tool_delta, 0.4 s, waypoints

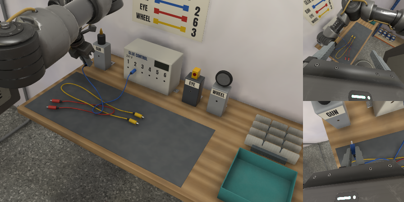R -229 671 1068, 21 92 32, 84 0 -55, 13. L -383 250 832, 75 66 1, -9 12 -99, 110. Base. Camera 1618, 4 63 78, 100 -6 0

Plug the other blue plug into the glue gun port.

R528474530503500495487 L500500500 B500500500
